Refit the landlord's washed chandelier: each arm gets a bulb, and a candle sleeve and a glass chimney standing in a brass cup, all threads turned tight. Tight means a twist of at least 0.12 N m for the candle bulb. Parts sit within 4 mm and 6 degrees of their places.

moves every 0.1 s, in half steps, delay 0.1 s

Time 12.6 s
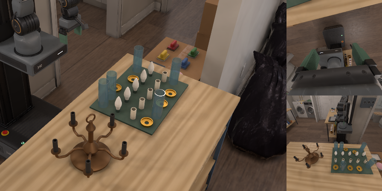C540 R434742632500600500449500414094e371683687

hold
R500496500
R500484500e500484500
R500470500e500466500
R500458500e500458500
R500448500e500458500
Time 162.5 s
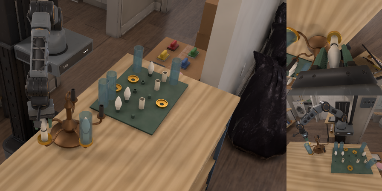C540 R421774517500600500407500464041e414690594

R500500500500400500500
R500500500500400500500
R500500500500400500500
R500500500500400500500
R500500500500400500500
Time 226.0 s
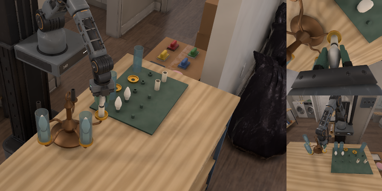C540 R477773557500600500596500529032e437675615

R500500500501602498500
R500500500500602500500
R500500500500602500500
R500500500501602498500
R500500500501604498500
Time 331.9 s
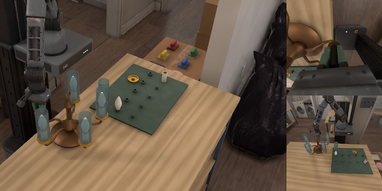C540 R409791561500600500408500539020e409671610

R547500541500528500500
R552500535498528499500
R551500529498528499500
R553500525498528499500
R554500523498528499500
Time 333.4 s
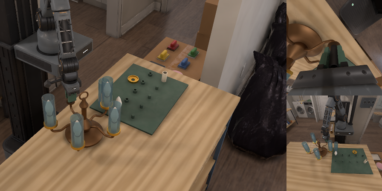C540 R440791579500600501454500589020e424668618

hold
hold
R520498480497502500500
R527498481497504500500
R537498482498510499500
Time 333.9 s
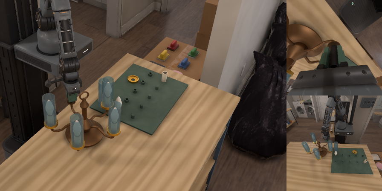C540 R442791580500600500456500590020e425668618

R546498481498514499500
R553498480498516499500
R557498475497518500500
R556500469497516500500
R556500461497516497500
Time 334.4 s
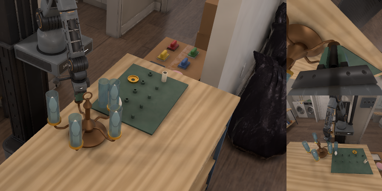C540 R450791581499600501470499595019e429669619

R549498463498516499500
R543498469498514499500
R536498468498510499500
R532498464498508499500
R523498467
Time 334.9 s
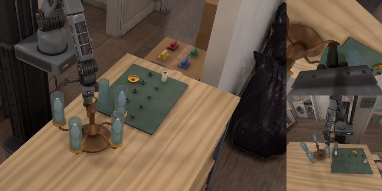C540 R460791576499600500483500599020e434672617

R515498471500502497500
hold
hold
R515498476498502499500
R522498474498506499500
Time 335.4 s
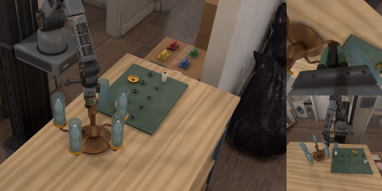C540 R462791574499600500486500599020e435673616

R535498469498512499500
R543498460498516499500
R541498448498514496500
R529498443498508496500
R509498444500498497500
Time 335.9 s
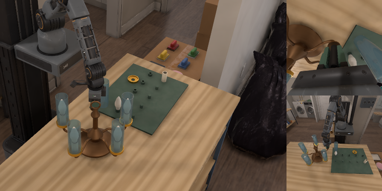C540 R469791569499600500498500600020e438676614

R492498442498488499500
R478498443498480499500
R471498448498474499500
R467498453498472499500
R466498454498472499500
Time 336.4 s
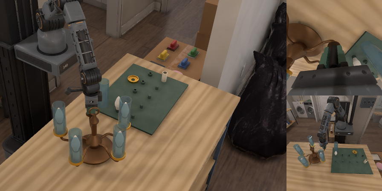C540 R463791559499600500480500598020e435679609

R463498454498470499500
R465498456498470499500
R465498458498470499500
R466498460498472499500
R469498459498474499500
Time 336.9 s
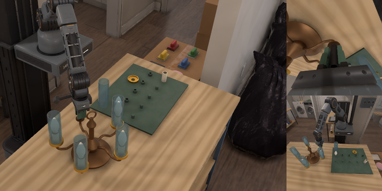C540 R453791552500600501456499590020e431680605

R475498456498476499500
R486498461497482500500
R495498469497488500500
hold
R506496478
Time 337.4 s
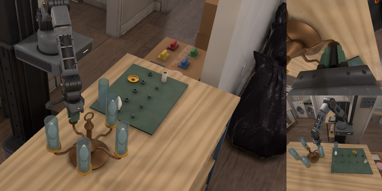C540 R447791547500600501442500582020e427682603

hold
hold
R505498491497500500526
R501498498
hold
R501498498
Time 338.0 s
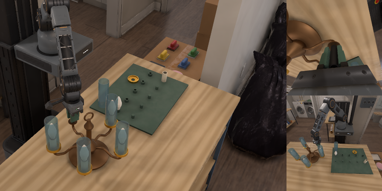C540 R447791547500600500442500582020e427681603

hold
hold
hold
hold
hold
hold
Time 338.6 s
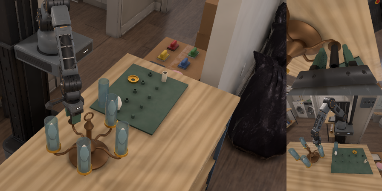C540 R447791547500600500442500581046e427681603

R500482503500500500531
R505464507500498500500
R514450523500492500500
R525444544500484500500
R538448563500478500500
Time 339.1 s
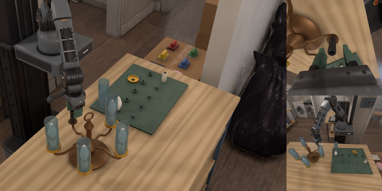C540 R450781552500600499437501577056e427674611

R547456576502472501500
R552466583502468501500
R554474587501466498500
R552480586501464498500
R552484583502464501500
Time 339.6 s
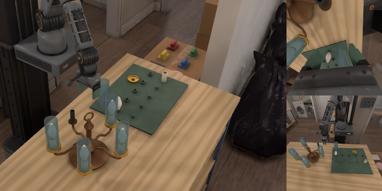C540 R464772574500600499416501555077e429665627

R553486582502466501500
R551488582501466498500
R548490579501464498500
R547492576500464500500
R550494576502464501500
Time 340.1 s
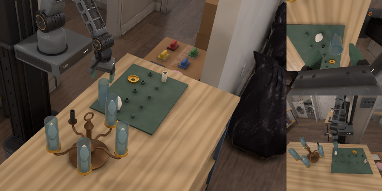C540 R478768596500600499403500524077e431661638

R547496576502464501500
R546500575501464498500
R547502576501464498500
R549504575500464500500
R549510575500464500500
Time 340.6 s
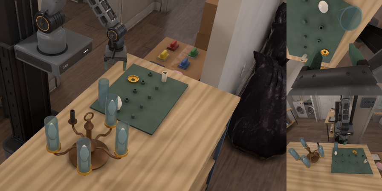C540 R492768617500600499401500489077e435661645

R549516578503464500500
R549522578503464500500
R550534579500466500500
R549546578500468500500
R547560571501470498500
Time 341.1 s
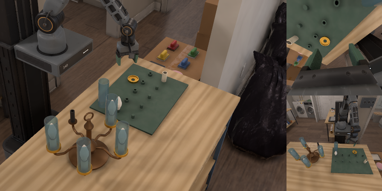C540 R505776639500600499410499457077e447666651

R539572561501474498500
R530584548501480498500
R522590533501486498500
R514582518500492500500
R508570509500496500500
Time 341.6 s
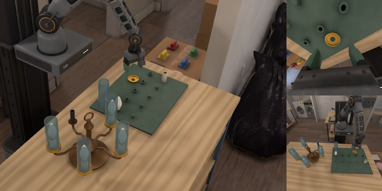C540 R513798650500600499418499442077e464679655

R502554504
R500538500
R501520498
hold
hold
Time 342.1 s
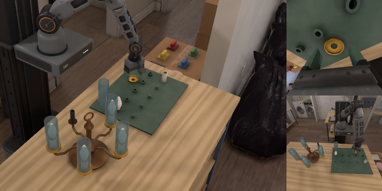C540 R513806651500600500419500442077e468685655

hold
hold
R498510499
R497522500
R500530500
R500530500
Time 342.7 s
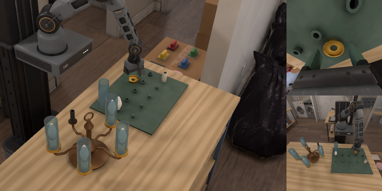C540 R513811651500600500419500442077e471688655

R500518500
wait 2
R498500499500500500476
hold
R500500500
hold
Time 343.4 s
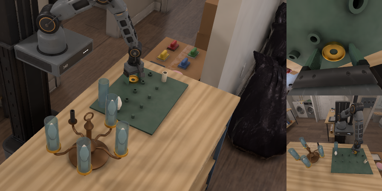C540 R513813650500600500419500442074e472689655

hold
hold
R500498500
R500482500
R498460499
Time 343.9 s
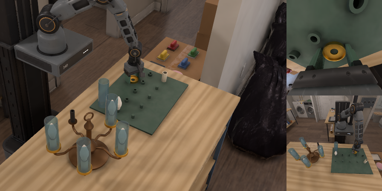C540 R513813651500600500419500442059e472689655

R494438492
R489424482
R481416467500502500500
R472414454
R462422440500504500500
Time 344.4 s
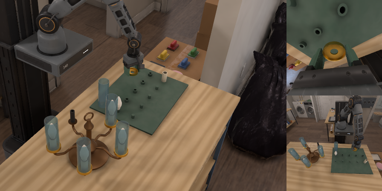C540 R510793645501600500418500442059e457674652

R456432432500506500500
R454442425499506502500
R452448421499506502500
R449454418500508503500
R446460416500510503500
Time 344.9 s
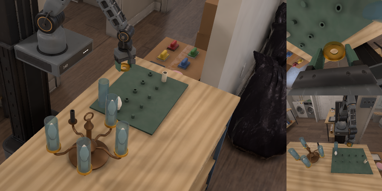C540 R497776626501600500415501447059e441664645

R446464413500510500500
R446468413498510499500
R445472411499510502500
R446474410499510502500
R446476410499510502500
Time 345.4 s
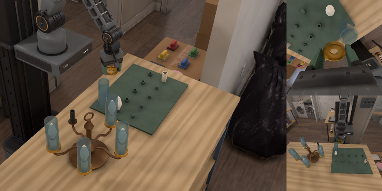C540 R483767604501600500411501455059e432661641

R446478410499510502500
R445480409499508502500
R445482409499508502500
R445486409499508502500
R443492407499506502500
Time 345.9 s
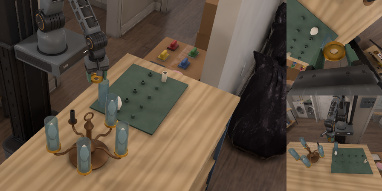C540 R466761578500600500407500463059e425661632

R443500407
R445508409500504500500
R448522414
R454536422
R466550441
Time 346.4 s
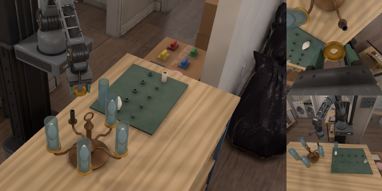C540 R452762556501600501406501466059e424666621

R479556463
R490550484497500500500
R497538495
R500520500
R500506500
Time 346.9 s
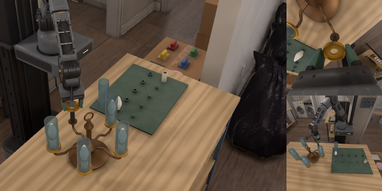C540 R446775547500600500406500466059e424674610

hold
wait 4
R500502500
R500506500
R498510499
R498512499
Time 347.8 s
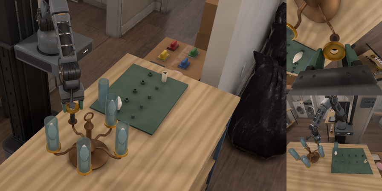C540 R446777547500600500406500466059e425674609

R498510499
R500510500
R500510500
R500510500
R500508500
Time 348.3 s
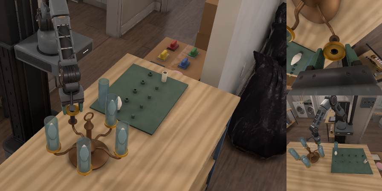C540 R446780547500600500406500466059e425675608

hold
hold
hold
R500518500
R500538500
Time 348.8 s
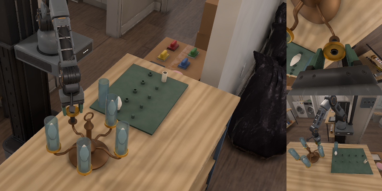C540 R446782547500600500406500466059e425677607

R500552500
R500554500
R500542500
R500526500
R500510500
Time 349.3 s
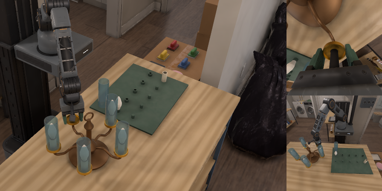C540 R446794547500600500406500466059e427683602

hold
hold
R500500500
hold
hold
hold
R500500500500500500517
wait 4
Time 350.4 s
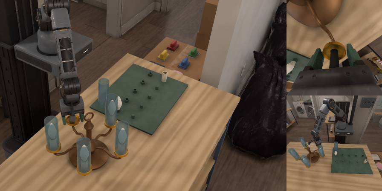C540 R446794547500600500406500466075e427683602

hold
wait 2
R500482500
R500462500
R503440505500498500500
R511426512500496500500
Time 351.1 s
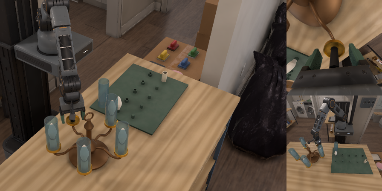C540 R446790547500600500406500466076e427681604

R527422527500492500500
R544428544502486501500
R558444559502480501500
R567460567500478500500
R573474572500476500500
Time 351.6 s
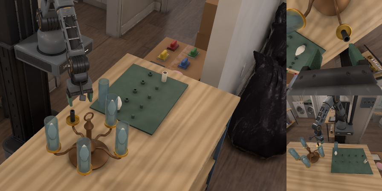C540 R456771556500600500410500456076e427670617

R573482575500474500500
R574490576501472498500
R574498576503472500500
R576502574502472501500
R577506576500472500500
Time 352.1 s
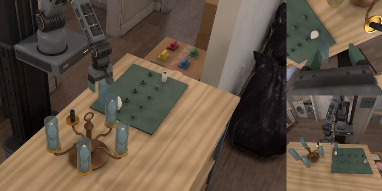C540 R478767578500600500426499433076e434665630

R574508576501472498500
R574512576501472498500
R576514574501472498500
R576514574501474498500
R576516574500474500500
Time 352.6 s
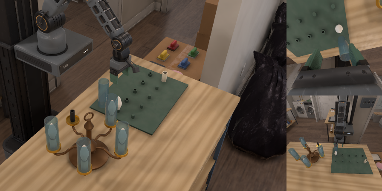C540 R499769599500600500446500416076e444668636

R576518574500474500500
R576518574501476498500
R573518575501476498500
R573520575501478498500
R574520573500478500500
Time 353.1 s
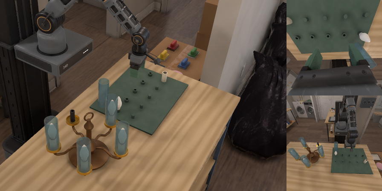C540 R520774620500600500468500405076e457675643

R574522573500480500500
R574524573501480498500
R573526572501482498500
R573530572501484498500
R570534569501484498500
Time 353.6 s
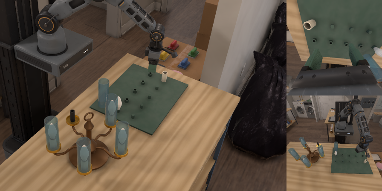C540 R539779638500600500484500401076e468685650

R564538564500486500500
R551542551500488500500
R538544536501492498500
R521542518
R507536504
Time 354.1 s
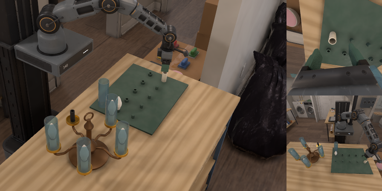C540 R555790654499600500497500400076e479703657

R500520500
hold
hold
hold
R501500498
hold
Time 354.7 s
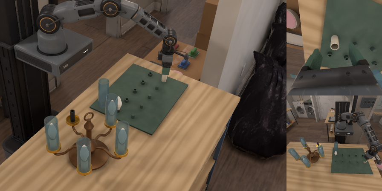C540 R556795654500600500497500400076e480706657

hold
R500514497500500500469
R501526496
R503538497
R501542498
R498536499
